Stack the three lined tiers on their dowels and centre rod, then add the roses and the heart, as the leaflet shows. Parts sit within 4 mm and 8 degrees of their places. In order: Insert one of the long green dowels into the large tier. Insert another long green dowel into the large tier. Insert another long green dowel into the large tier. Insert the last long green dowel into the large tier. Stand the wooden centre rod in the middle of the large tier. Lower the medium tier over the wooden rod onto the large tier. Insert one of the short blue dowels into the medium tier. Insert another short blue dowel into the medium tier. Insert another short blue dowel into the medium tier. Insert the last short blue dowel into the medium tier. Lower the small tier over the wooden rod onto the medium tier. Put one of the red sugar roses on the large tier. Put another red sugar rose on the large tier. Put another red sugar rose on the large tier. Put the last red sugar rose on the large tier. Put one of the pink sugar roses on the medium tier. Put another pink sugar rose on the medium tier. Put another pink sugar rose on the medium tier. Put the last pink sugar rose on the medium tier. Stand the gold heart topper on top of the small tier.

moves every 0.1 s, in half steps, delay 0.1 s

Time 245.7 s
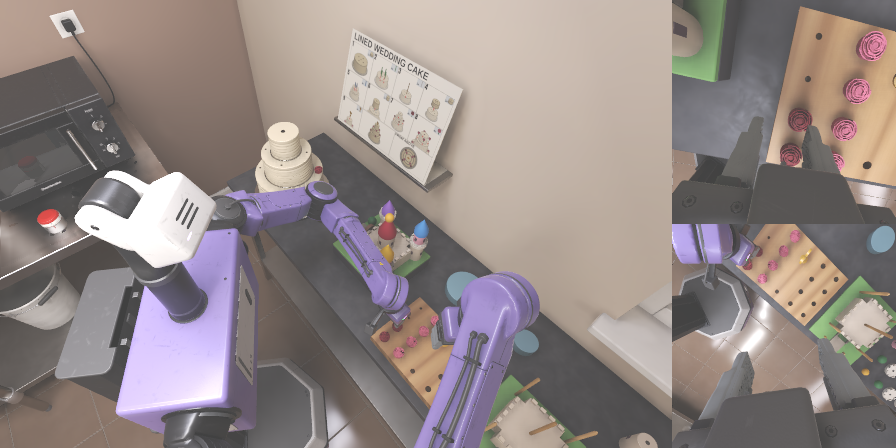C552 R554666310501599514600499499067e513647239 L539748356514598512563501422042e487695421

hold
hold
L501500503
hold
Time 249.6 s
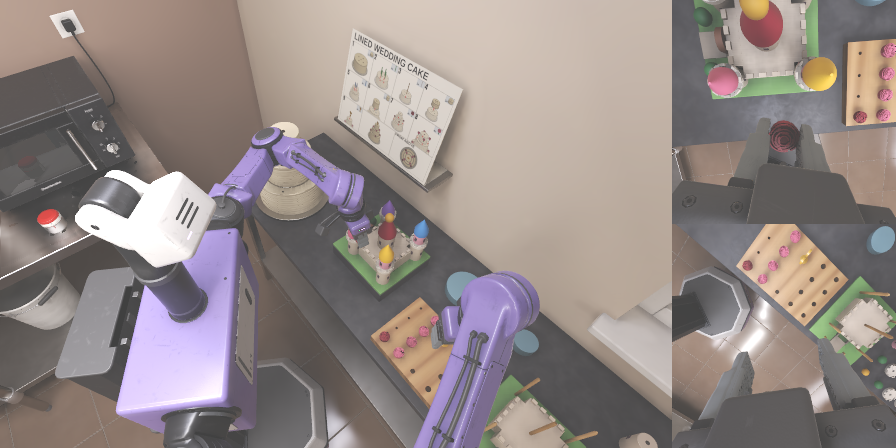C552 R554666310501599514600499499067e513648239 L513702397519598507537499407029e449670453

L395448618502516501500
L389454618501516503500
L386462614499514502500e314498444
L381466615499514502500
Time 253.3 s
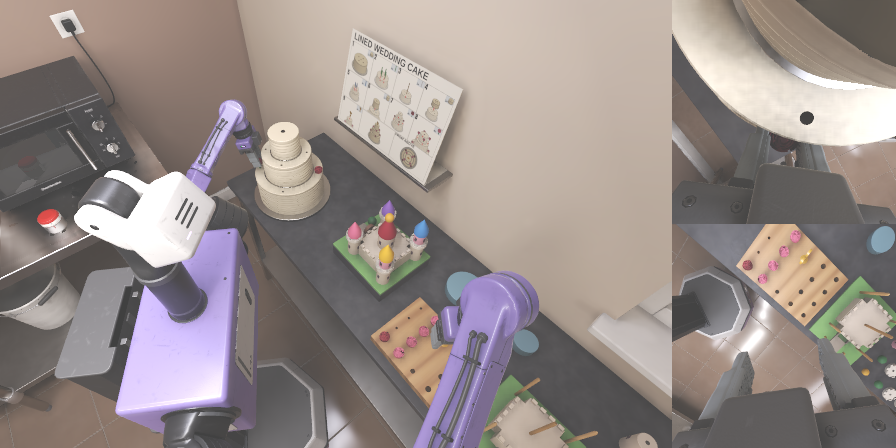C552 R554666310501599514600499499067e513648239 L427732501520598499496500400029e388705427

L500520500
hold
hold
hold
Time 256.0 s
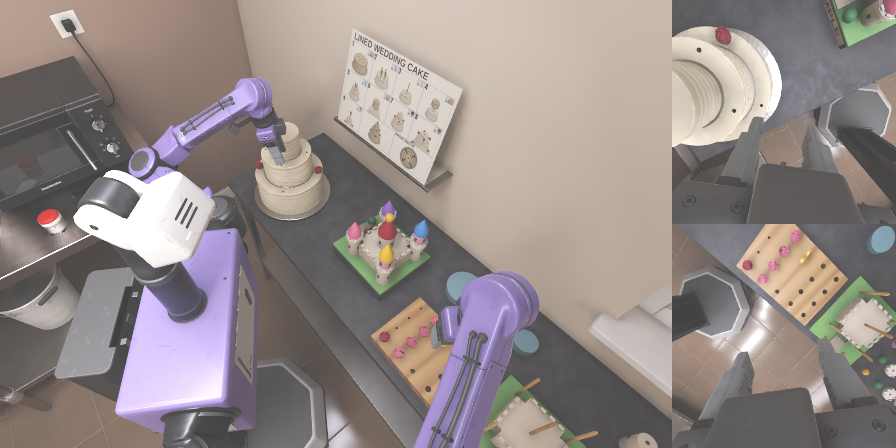C552 R554666310501599514600499499067e513647239 L460688457519598501504501400042e377668430

L623544386499488497500
L622548388499488497500
L620550387499486497500
L617554384501486498500
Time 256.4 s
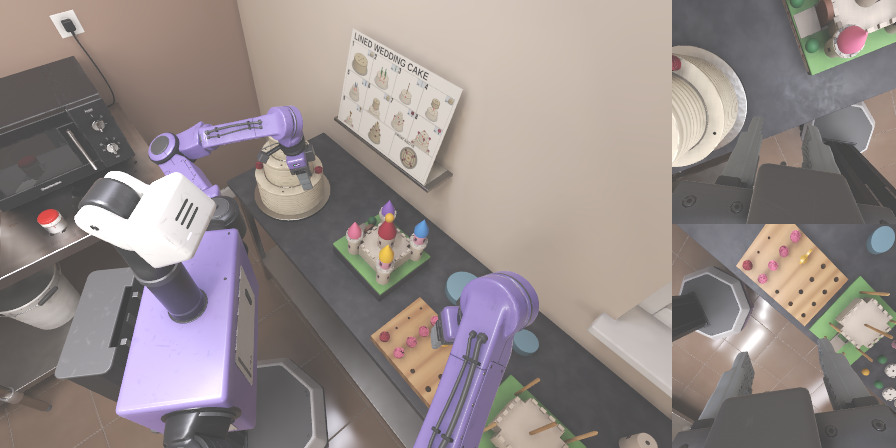C552 R554666310501599514600499499067e513648239 L480696438519598502511500401042e390665442

L614558381501486498500
L607562377499484497500
L601564375499484497500
L594568371499482497500
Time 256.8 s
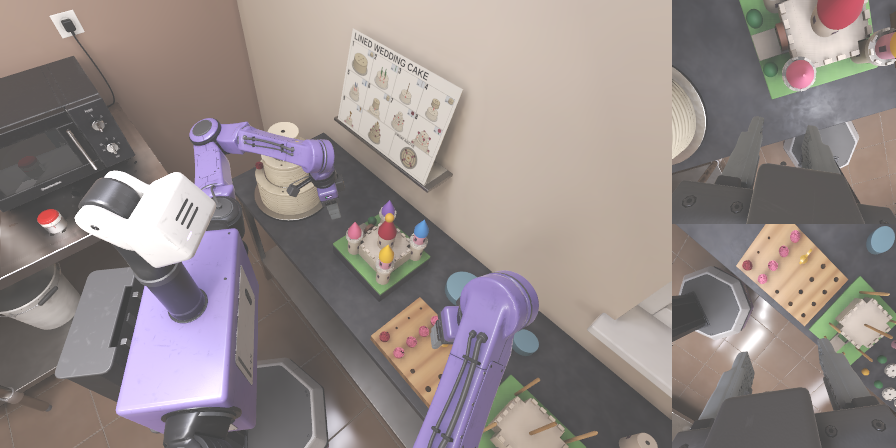C552 R554666310501599514600499499067e513648239 L500705418518598504519501402042e416664453

L587570366499482496500
L579574364501480496500
L572574361501478496500
L564576359501478498500e662550432
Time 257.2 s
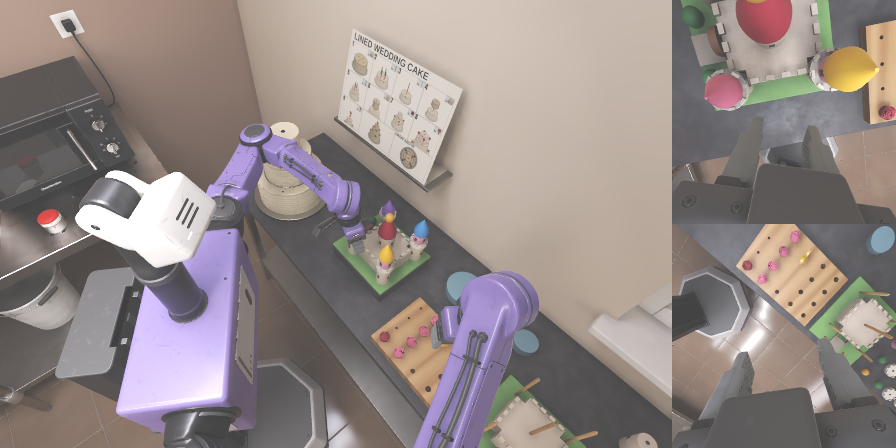C552 R554666311501599514600499499067e513648239 L515718396517598506530500405042e448671454

L558578359499478497500e646552417
L552582357499478497500e635554400
L548586358499478497500e618552393
L542588362501480498500e601552388
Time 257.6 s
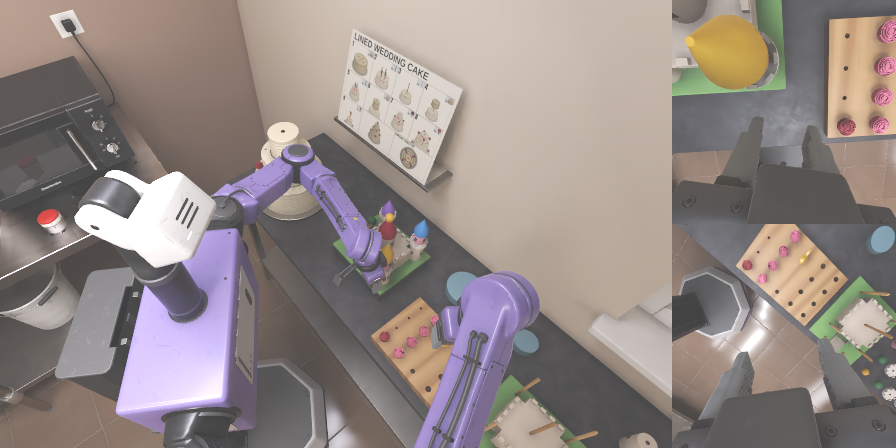C552 R554666310501599514600499499067e513647239 L525731372516598508542501409042e474679441

L537586373499480496500e580550389
L526576405499486496500e551542413
L517560440499490496500e527534443
L509536473
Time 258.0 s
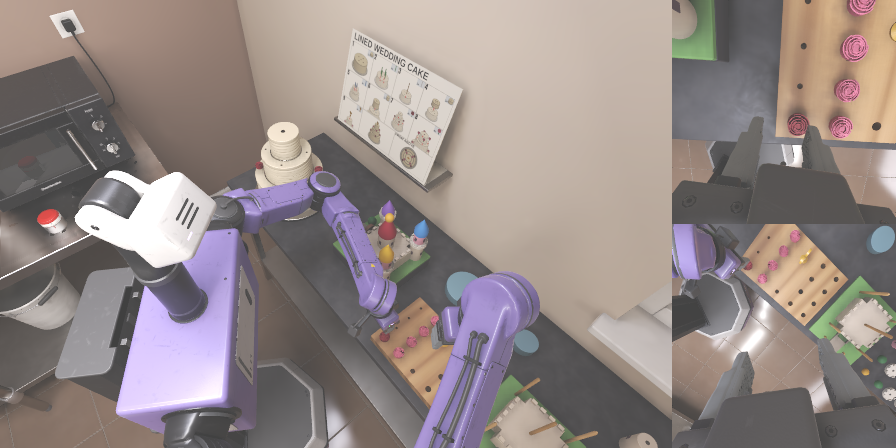C552 R554666310501599514600499499067e513647239 L531746350515598510552501415042e490688422

hold
hold
hold
hold
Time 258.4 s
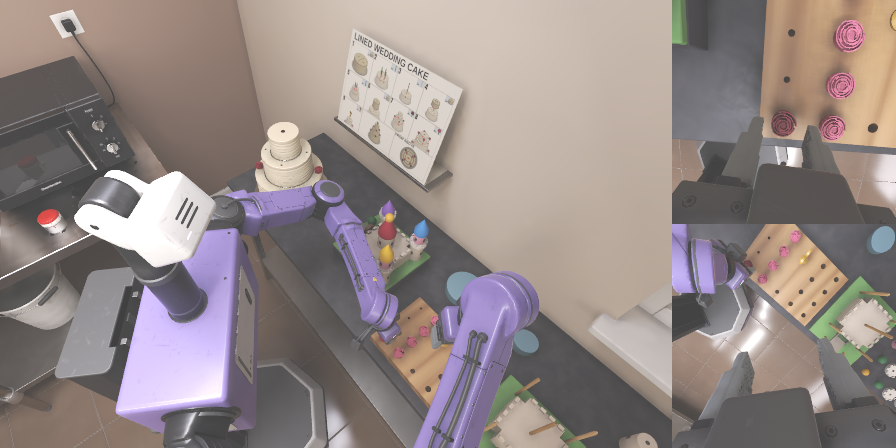C552 R554666311501599514600499499067e513648239 L532750347516598511554500416042e491691418

L502516501
L501532503
L499546502
L500546500500502500500
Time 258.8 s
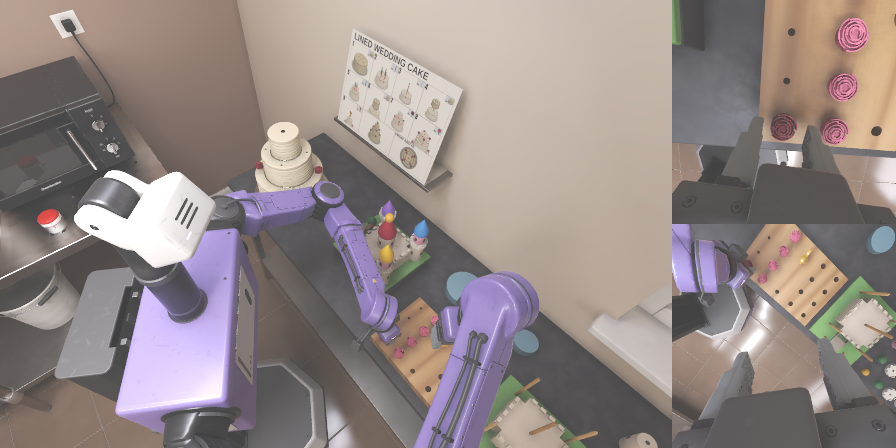C552 R554666310501599514600499499067e513648239 L532754347516598511554500416042e491691418

L500534500e492520498
hold
hold
L500500500500500500494
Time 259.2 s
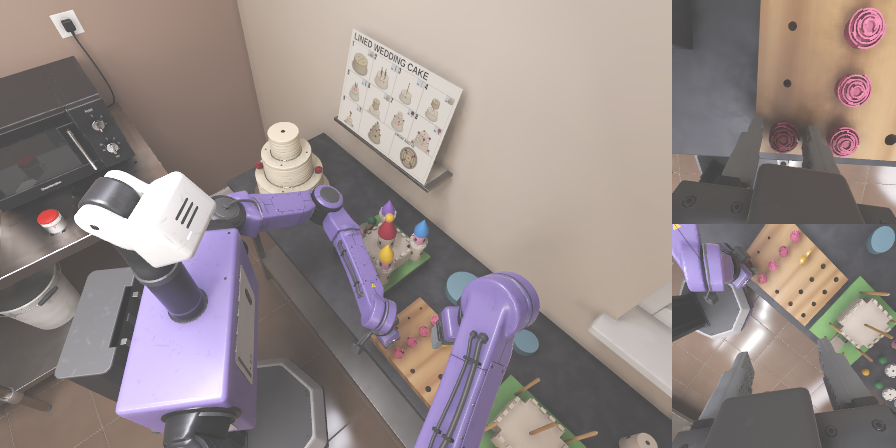C552 R554666310501599514600499499067e513647239 L532759347516598511553500415042e490694418

hold
hold
hold
L500498500500500500491
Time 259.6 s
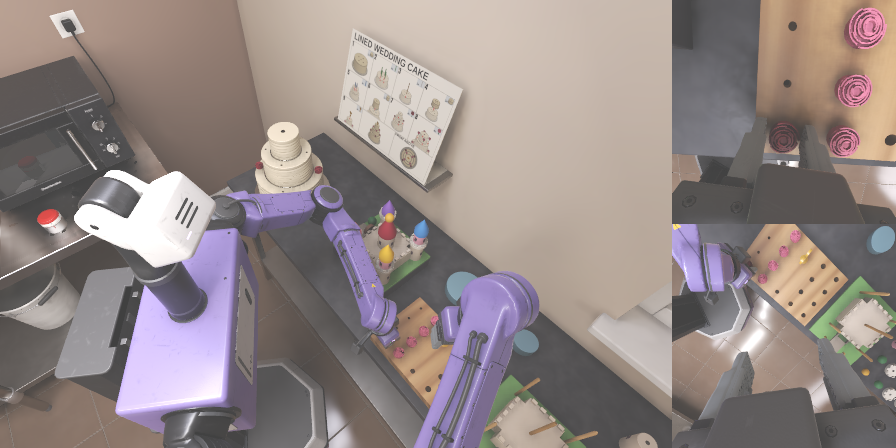C552 R554666310501599514600499499067e513648239 L532759347516598511553500415036e490695418

hold
hold
hold
L498482499500500500497
L497462501
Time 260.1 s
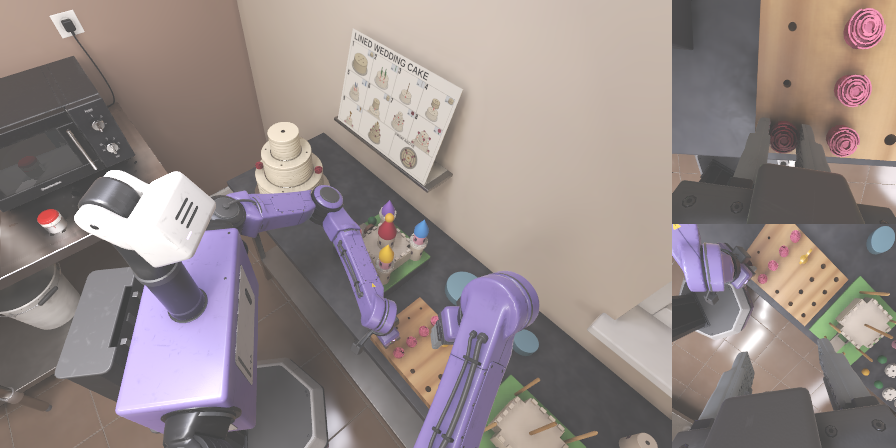C552 R554666310501599514600499499067e513647239 L532759347516598511553500415029e490694418

L491432514500498500500e502466521
L481416534500494500500e491456541
L462406566500488500500e472448569
L445406594500484500500e451438587
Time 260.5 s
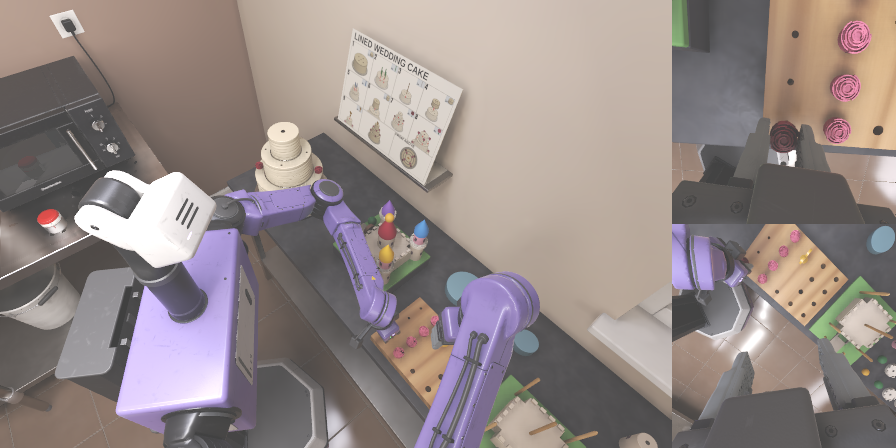C552 R554666310501599514600499499067e513648239 L531749349516598510554500416029e490690421

L434412615500480500500e425440604
L431418625500478500500e406444604
L431426631502476501500e391446597
L434430634501474503500e374448592
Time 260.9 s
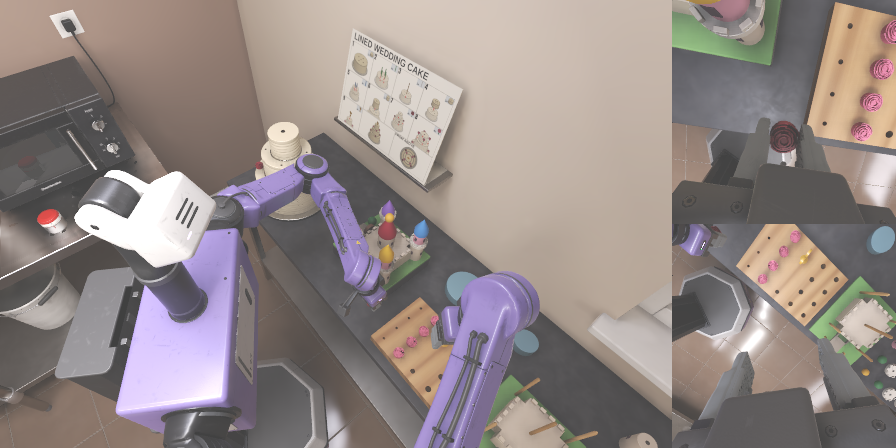C552 R554666310501599514600499499067e513647239 L521734366516598511562499422029e479680437

L439432638501472503500e364452576
L442434641501468503500e353458564
L443438644501466503500
L447442647501466503500
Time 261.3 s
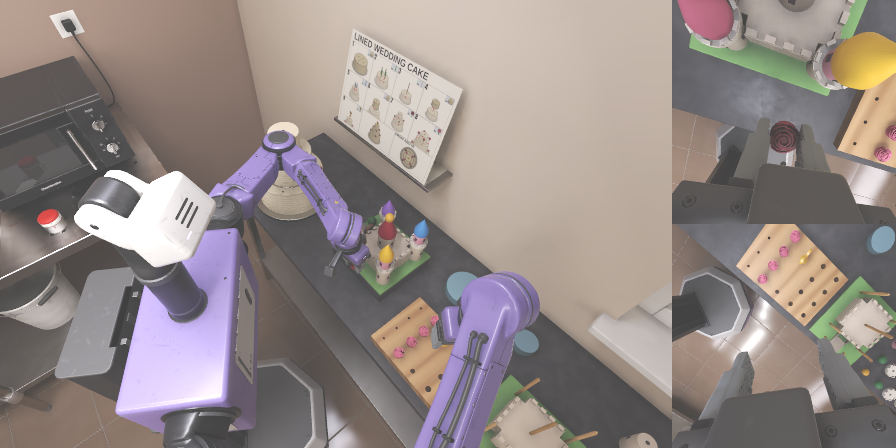C552 R554666310501599514600499499067e513647239 L511722389514598514574499433029e456672451

L444450648501466503500
L440460649502466501500
L430474648502466501500
L418488644502470501500
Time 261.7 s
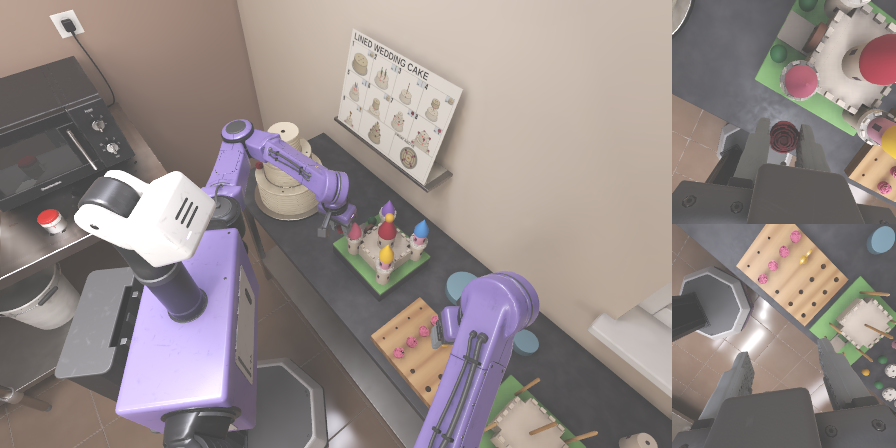C552 R554666310501599514600499499067e513648239 L501713414510598516586499449029e428667455

L407502638501474503500
L397512631501478503500
L391522625502480501500
L386528619502484501500
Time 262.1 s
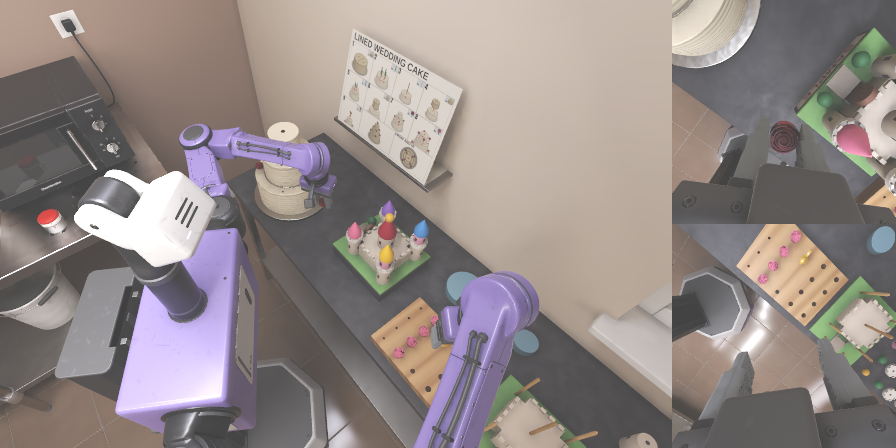C552 R554666310501599514600499499067e513648239 L486712437508598517593499463029e401667449

L382536613502486501500
L381540609499488502500
L383546601499488502500
L393550590
